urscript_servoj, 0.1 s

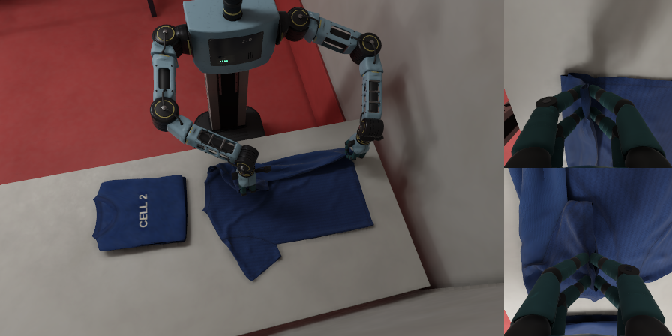R joints 85 17 -96 73 82 -78 58, 554 -50 104, 10 0 -99, 99 0 10, 0, tips 19 -6 132, 19 9 132, -19 14 130, -19 -2 130. L joints 73 67 -86 83 -95 77 16, 493 423 71, 0 0 -100, 100 0 0, 0, tips 19 6 132, 19 -10 132, -19 -9 133, -19 7 132. Torso joints 711. Base. Camera 966 -187 1362, -36 13 -93, 22 97 5
servoj([1.4776, 0.2887, -1.6750, 1.2710, 1.4304, -1.3616, 1.0051]) # right
rq_move(255) # right
set_thumb([0.019, -0.006, 0.132]) # right
set_index([0.019, 0.009, 0.132]) # right
set_middle([-0.019, 0.014, 0.130]) # right
set_ring([-0.019, -0.002, 0.130]) # right
servoj([1.2771, 1.1745, -1.5097, 1.4518, -1.6606, 1.3427, 0.2865]) # left
rq_move(255) # left
set_thumb([0.019, 0.006, 0.132]) # left
set_index([0.019, -0.010, 0.132]) # left
set_middle([-0.019, -0.009, 0.133]) # left
set_ring([-0.019, 0.007, 0.132]) # left
set_torso([0.711])
set_base([0.000, 0.000, 0.0000])

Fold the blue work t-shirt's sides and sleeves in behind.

servoj([1.5288, 0.3260, -1.6487, 1.3691, 1.4582, -1.4225, 1.0548]) # right
set_thumb([0.019, 0.022, 0.114]) # right
set_index([0.019, -0.029, 0.104]) # right
set_middle([-0.019, -0.019, 0.109]) # right
set_ring([-0.019, 0.031, 0.105]) # right
servoj([1.3022, 1.1865, -1.4964, 1.4752, -1.6553, 1.3820, 0.2946]) # left
set_thumb([0.018, -0.021, 0.114]) # left
set_index([0.019, 0.030, 0.103]) # left
set_middle([-0.019, 0.031, 0.103]) # left
set_ring([-0.019, -0.030, 0.104]) # left
